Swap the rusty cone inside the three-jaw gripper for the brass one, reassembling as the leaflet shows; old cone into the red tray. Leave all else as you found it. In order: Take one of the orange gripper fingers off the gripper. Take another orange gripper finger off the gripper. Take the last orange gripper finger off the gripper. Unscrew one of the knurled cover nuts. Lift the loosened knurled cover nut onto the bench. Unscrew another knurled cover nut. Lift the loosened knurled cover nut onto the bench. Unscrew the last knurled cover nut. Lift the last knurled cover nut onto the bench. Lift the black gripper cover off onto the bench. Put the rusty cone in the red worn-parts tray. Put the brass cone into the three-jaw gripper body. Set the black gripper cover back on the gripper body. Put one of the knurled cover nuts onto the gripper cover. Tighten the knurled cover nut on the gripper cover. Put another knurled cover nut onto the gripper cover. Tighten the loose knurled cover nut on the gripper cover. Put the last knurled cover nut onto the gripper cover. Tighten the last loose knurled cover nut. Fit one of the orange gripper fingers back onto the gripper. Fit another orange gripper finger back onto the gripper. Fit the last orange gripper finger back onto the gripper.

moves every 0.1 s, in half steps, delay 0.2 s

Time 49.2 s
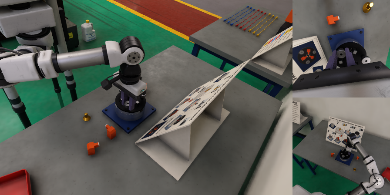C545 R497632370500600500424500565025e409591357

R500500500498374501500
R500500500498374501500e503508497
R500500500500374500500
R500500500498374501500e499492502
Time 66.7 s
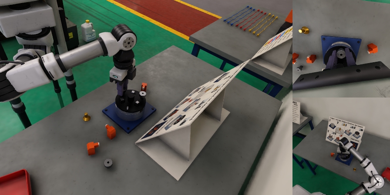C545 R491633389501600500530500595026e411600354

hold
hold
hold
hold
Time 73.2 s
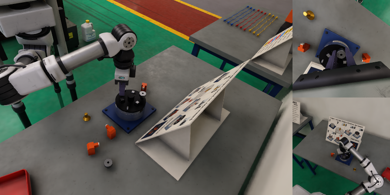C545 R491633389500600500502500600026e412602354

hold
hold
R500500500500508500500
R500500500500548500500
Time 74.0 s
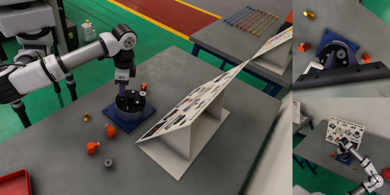C545 R491633389500600500512500599035e412600354

R500500500500626500500e489472512
R499500498500626500500e493486506
R500500500502624499500e498498501
R500498500501624498500e496498499
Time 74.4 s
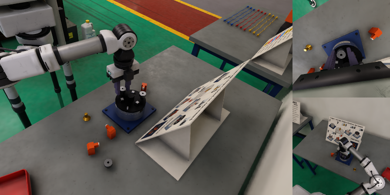C545 R491633389500600500585500552035e408591357

R500500500499626498500e498500501
R500500500500626500500e503508497
R501500502500626500500e502502499
R500500500502626499500e500498500
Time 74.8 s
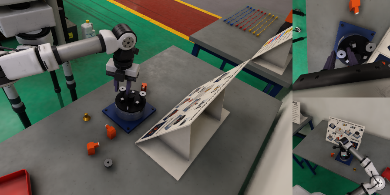C545 R491633389500600500594500466035e408590358

R500500500500626500500e498498501
R500500500500624500500e500500500
R500500500500624500500e499504498
R500500500499626498500e499502498
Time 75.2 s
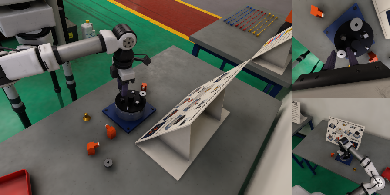C545 R491633389500600500542500409035e408590358

R500500500499626498500e498498501
R500500500500626500500e500500500
R500500500502626499500e497494503
R500500500502626499500e500500500
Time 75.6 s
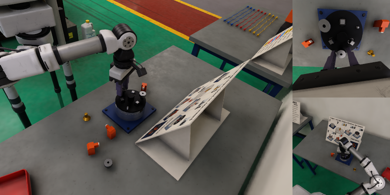C545 R491633389500600500446500416035e408590358

R500500500500626500500e501506498
R500500500500624500500e500500500
R500500500500624500500e499494502
R500500500500626500500e495486506
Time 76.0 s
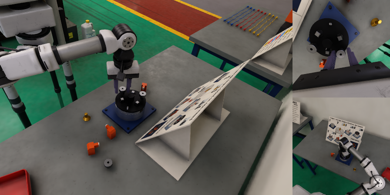C545 R491633389500600500402500479035e408591358

R500500500500618500479
R500500500500576500500
hold
hold
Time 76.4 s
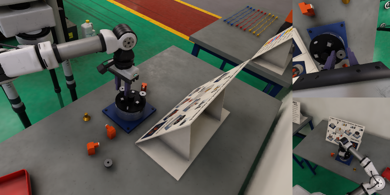C545 R491633389500600500429500570035e407587359

R500500500500500500500
hold
hold
hold
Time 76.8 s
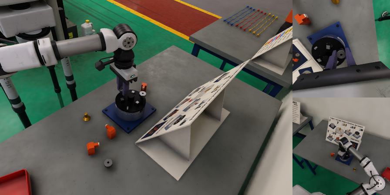C545 R491633389500600500439500579026e406585360

R500500500500450500500e508530485
R500500500500400500500
R500500500500376500500
R500500500500374500500
R498500501500374500500e520552484
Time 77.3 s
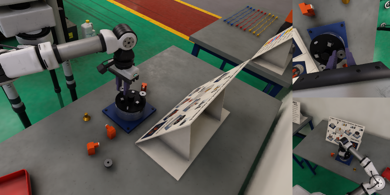C545 R491633389500600500416500554026e408590358

R498500501500376500500e510526493
R498500501498376501500e503510497
R498500501498374501500e498496501
R498500501498374501500e498496501
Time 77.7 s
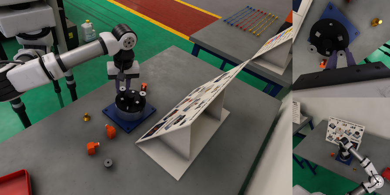C545 R491633389500600500405500469026e411599355

R498500501499374502500e502498501
R498500501499374502500e502502499
R498500501499374502500e502502499
R498500501498376501500e499492502
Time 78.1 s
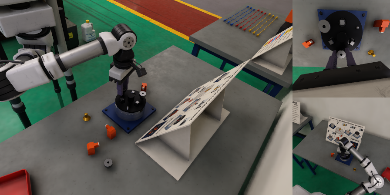C545 R491633389500600500465500406026e411599355

R498500501498376501500e498498501
R498500501498374501500e499494502
R498500501498374501500e504506499
R498500501498374501500e501496502
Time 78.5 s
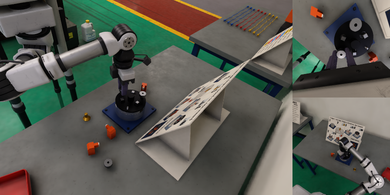C545 R491633389500600501551500414026e411599355

R500500500498374501500e500498500
R500500500498376501500e498496501
R500500500498376501500e496494501
R498500501498374501500e498500501
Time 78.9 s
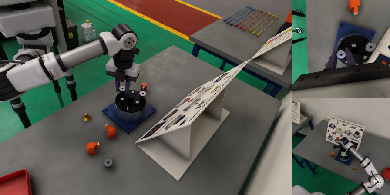C545 R491633389500600500599500487026e411599355

R500500500498374501500e500500500
R500500500500374500500e504506499
R500500500500376500500e496494501
R500500500498374501500e502504499
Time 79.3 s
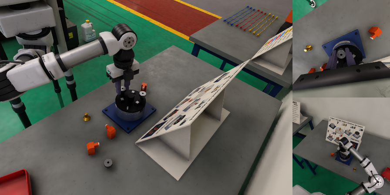C545 R491633389500600500573500569026e411599355

R500500500498382501515
R500500500498424501509
R500500500498470501500
hold
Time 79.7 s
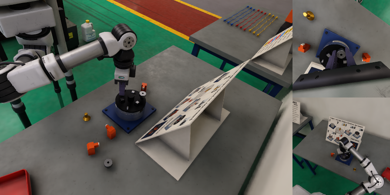C545 R491633389500600501494499600026e412601354

R500500500500508500500
R500500500500550500500
R500500500500596500500
R500500500500620500500
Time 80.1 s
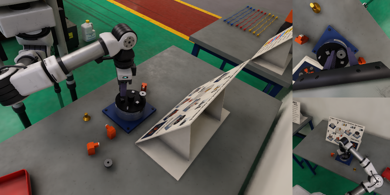C545 R491633389500600500482500598035e413602354

R500500500502626499500e476446517
R500500500501626498500
R498498501499626498500e488476508
R498500501500626500500e498498501
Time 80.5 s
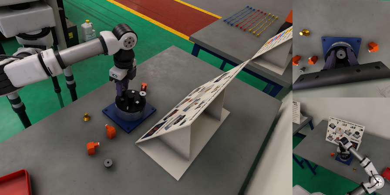C545 R491633389500600500555500583035e409594356

R502500499502626499500e502502499
R502500499502624499500e501506498
R500498500501624498500e499502498
R500500500500626500500e498500499
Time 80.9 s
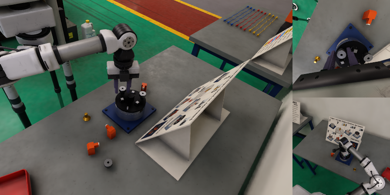C545 R491633389500600500600500508035e408590358

R500500500500626500500e500498500
R500502500500626500500e500500500
R500500500500626500500e499504498
R500500500502626499500e500502500
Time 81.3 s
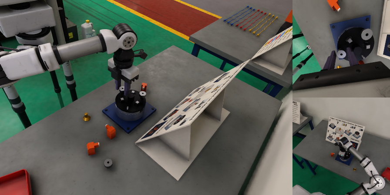C545 R491632389500600500569500427035e408590358

R500500500499624498500e498498501
R500500500500624500500e500500500
R500500500500626500500e500500500
R500500500502626499500e500502500
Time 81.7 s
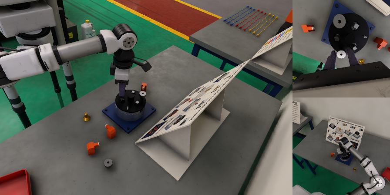C545 R491633389500600500486500401035e408590358

R500500500500626500500e499502498
R500500500500626500500e501496502
R500500500500626500500e500500500
R500500500500626500500e497494503
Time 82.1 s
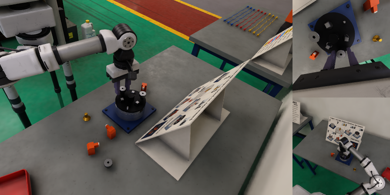C545 R491633389500600500414500449035e408591358

R500500500499624498500e498498501
R500500500500624500500
R500500500502616499479e490468515
R500498500500576500500
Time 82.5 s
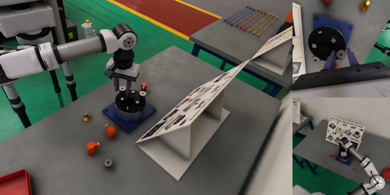C545 R491633389500600500406500535035e408590358

R500500500500532500500
hold
hold
hold
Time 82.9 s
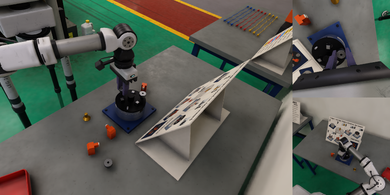C545 R491633389500600500440500580026e406585360

hold
R500500500500450500500
R500500500500400500500
R500500500500376500500e520556475
R498500501500374500500
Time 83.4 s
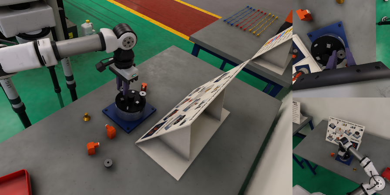C545 R491633389500600500424500565026e406586360

R500500500500374500500
R498500501498374501500e514532490
R500500500498374501500e509518495
R498500501498374501500e500500500
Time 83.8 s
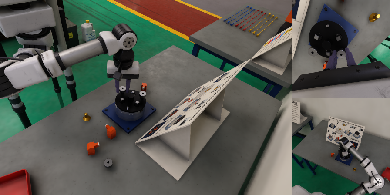C545 R491633389500600500400500492026e410597355

R498500501498374501500e502504499
R498500501499376502500e498496501
R498500501499376502500e502500499
R498500501498374501500e499494502
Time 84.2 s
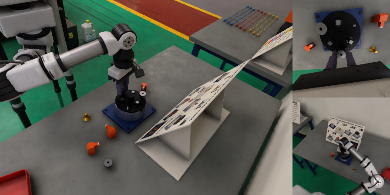C545 R491633389501600500454501411026e411599355

R498500501498374501500e499494502
R498500501498374501500e501496502
R498500501498374501500e502502499
R498500501498374501500e502502499
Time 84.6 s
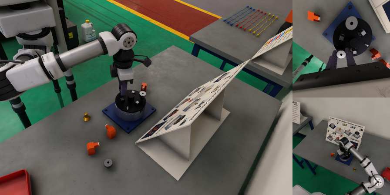C545 R491633389500600501540501409026e411599355

R498500501498374501500e499494502
R500500500498374501500e500500500
R500500500498374501500e496494501
R500500500498374501500e498496501
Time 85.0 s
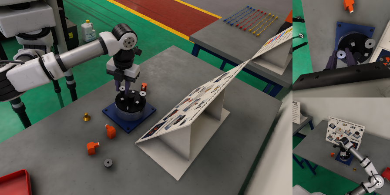C545 R491633389500600501593500464026e411599355

R500500500498376501500e498496501
R500500500498376501500e501506498
R500500500498374501500e499502498
R500500500498374501500e498496501
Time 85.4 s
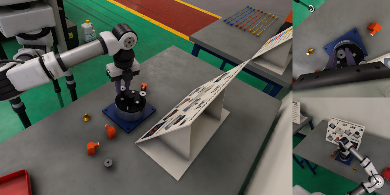C545 R491632389500600500586500550026e411598355

R500500500498374501500e498498501
R500500500498382501514
R500500500498424501509
R500500500498470501500
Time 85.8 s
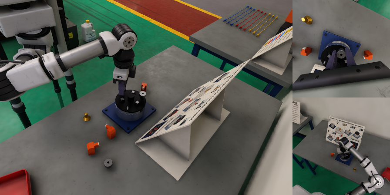C545 R491632389500600501504499600026e411599355

hold
hold
hold
R500500500500508500500
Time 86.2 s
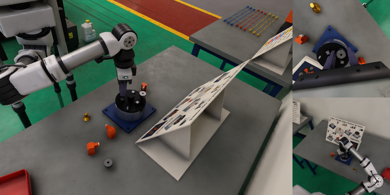C545 R491632389500600500481500598035e413602354

R500500500500546500500
R500500500502590499500
R500498500501612498500e477454513
R498500501500618500500
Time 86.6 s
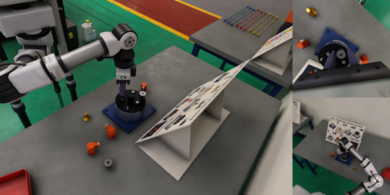C545 R491633389500600500502500600035e412600354

R498500501500618500500
R500500500502618499500e492482507
R499500498501618498500e498500501
R502500499500618500500e502502499
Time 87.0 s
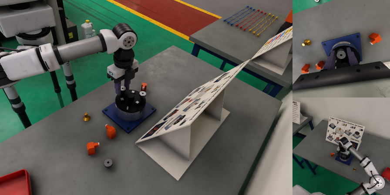C545 R491632389500600500576500565035e408591358

R500500500500616500500e502502499
R500500500500616500500e498496501
R500500500501618498500e499504498
R500500500501618498500e500500500
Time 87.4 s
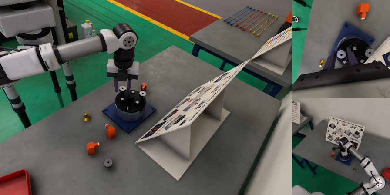C545 R491632389500600500599500488035e408590358

R500500500500618500500e500502500
R500500500500618500500e502502499
R500500500500618500500e500498500
R500500500502616499500e501504498
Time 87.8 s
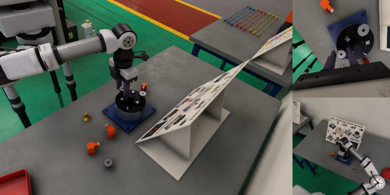C545 R491632389500600500557500418035e408590358

R500500500502618499500e497494503
R500500500500618500500e498498501
R500500500500618500500e497492503
R501500502500610500479e501504498
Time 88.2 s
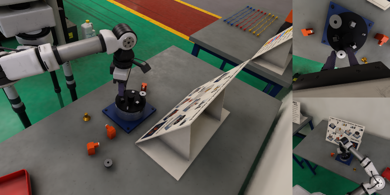C545 R491632389500600501476501403035e408590358

R500500500500570500500
R500500500500528500500
hold
R500500500
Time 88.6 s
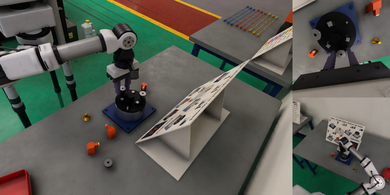C545 R491632389500600500424500435035e408590358

hold
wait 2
R500500500500452500500
R500498500500406500500e518544484
R500498500500384500500
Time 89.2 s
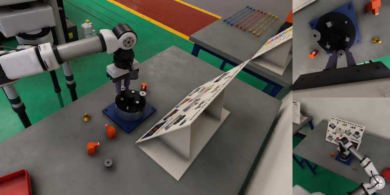C545 R491632389500600500425500434026e408590358

R500498500500384500500e518538489
R500496500498382501500e505512496
R500496500498382501500e499494502
R500496500500382500500e498496501
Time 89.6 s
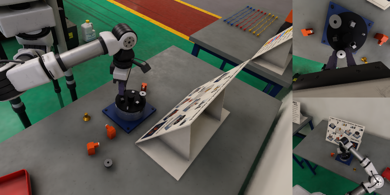C545 R491632389500600501497501400026e411598355

R500496500500382500500e498496501
R500494500498382501500e502500499
R500494500498382501500e502498501
R500494500500382500500e500500500
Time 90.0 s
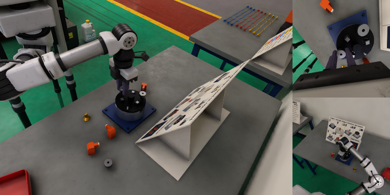C545 R491632389500600500573500431026e411598355

R501494502500384500500e497490503
R499492502500384500500e500500500
R499492502500382500500e499494502
R498492501498382501500e504504499
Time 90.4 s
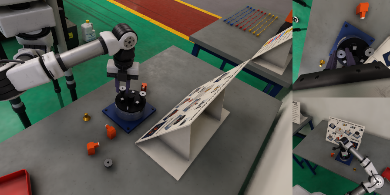C545 R491632389500600500600500508026e411598355

R498492501498382501500e498496501
R500500500501382502500e502502499
R500500500501382502500e499494502
R500500500500382500500
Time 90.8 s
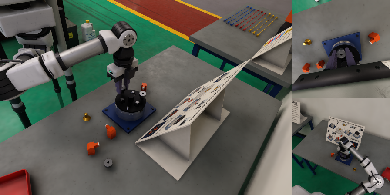C545 R491631389500600500560500580026e411598355

R498498501498390501500e511522495
R500500500500430500500
R498500501500472500500
hold
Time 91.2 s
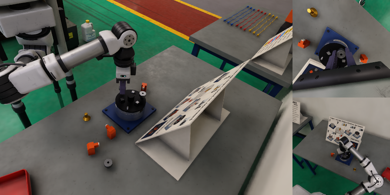C545 R491631389500600500486500599026e412601354

hold
R500492500
R500484500
R500480500
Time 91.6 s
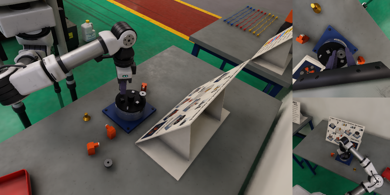C545 R491631389501600500481500598026e413602354

R500484500
R500490500
hold
hold
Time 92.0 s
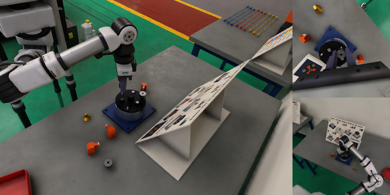C545 R491628389500600500481500598026e413600355

hold
R497492497500506500500
R493486490500516500500
R483492476500538500500
R475506464500560500500
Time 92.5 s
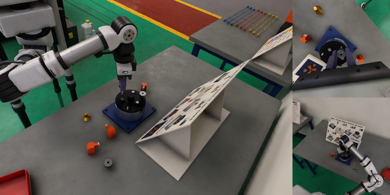C545 R490626389500600500484500599026e413599355

R468518453500574500500
R467524451500578500500
R467526451500580500500e440486501
R467526451500580500500
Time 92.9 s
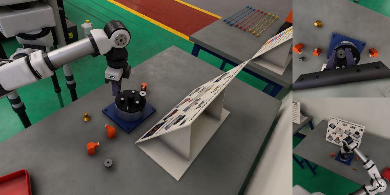C545 R485628381500600500527500596026e405598354

R465526450500580500500
R465528450500580500500
R467528449500582500500
R467526451500582500500
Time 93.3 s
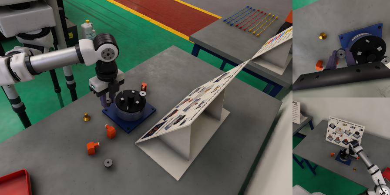C545 R478634371500600500575500566026e393595354

R465526452500580500500
R465528452499580498500
R467532451499578498500
R471536456500570500500e468522497
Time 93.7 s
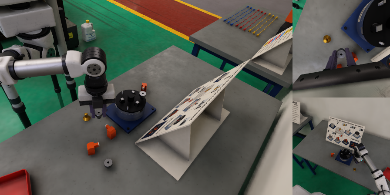C545 R472639362500600500598500521026e383594356

R478540469500550500500e479534492
R489540482500528500500
R496530493500512500500
R500518500500504500515
